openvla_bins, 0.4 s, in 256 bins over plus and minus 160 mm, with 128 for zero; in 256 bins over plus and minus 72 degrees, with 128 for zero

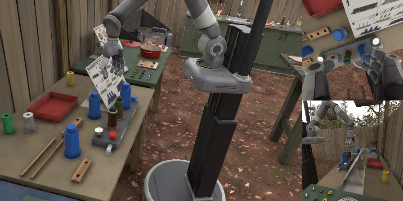R -222 -153 1337, -13 87 48, 54 -35 77, 61, tips 0 -43 175, 30 41 178, 0 41 179, -30 41 178. Base. Camera 813, 12 -87 -48

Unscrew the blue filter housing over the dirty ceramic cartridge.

157 132 147 118 197 166 103 128 128 128 128 128 128 128 128 128 128 128 128 128 128 128
